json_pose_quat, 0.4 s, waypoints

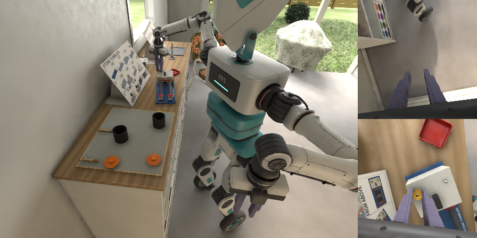R 177 -669 96, 1 0 -100, -59 81 0, 22. L 341 430 178, 0 0 -100, -82 58 0, 32. Base. Camera 640 590 750, -34 -69 -64, -90 43 2
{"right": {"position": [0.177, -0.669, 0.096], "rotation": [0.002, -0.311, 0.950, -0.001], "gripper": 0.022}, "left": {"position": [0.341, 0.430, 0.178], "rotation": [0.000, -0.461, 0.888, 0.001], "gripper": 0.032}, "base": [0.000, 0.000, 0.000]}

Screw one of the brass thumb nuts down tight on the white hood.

{"right": {"position": [0.176, -0.670, 0.095], "rotation": [0.000, -0.018, 1.000, 0.002], "gripper": 0.037}, "left": {"position": [0.340, 0.429, 0.178]}}
